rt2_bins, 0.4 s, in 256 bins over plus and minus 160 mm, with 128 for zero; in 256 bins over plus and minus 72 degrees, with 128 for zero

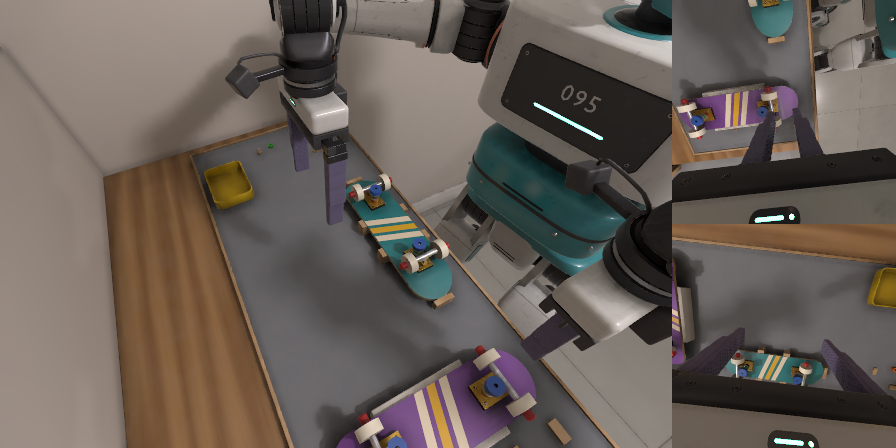R 442 -185 203, 6 6 -100, -17 -98 -7, 128. L 345 173 183, 0 0 -100, -99 14 0, 30. Base. Camera 621 144 588, -33 -51 -79, -82 57 -2

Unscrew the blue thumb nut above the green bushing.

0 73 200 122 126 131 116 0 128 128 128 128 128 128 196 128 128 128
